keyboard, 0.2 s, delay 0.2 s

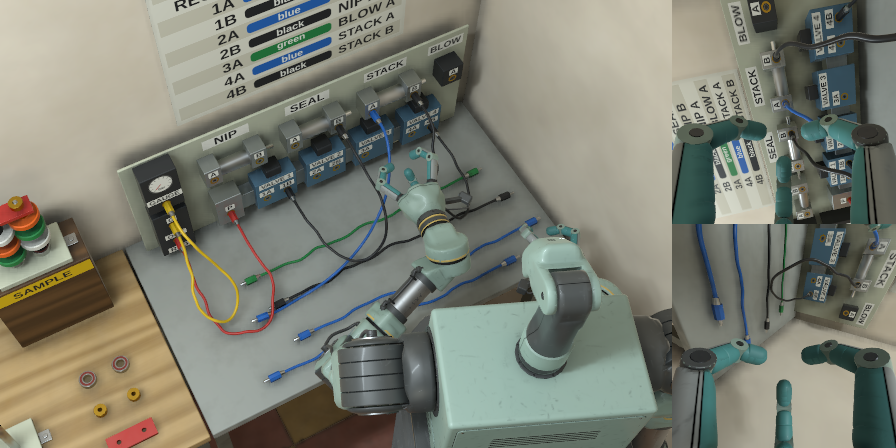R 391 1621 931, -31 42 85, 19 -85 49, 42, tips 0 -29 133, 25 15 133, -25 14 133. L 123 1529 1046, -31 11 94, 35 94 1, 42, tips 0 29 133, 25 -15 133, -25 -15 132. Base. Camera 1761, -1 86 51, 100 1 0

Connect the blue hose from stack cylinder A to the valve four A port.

L> d3 r1 s12 k1 e2 x1
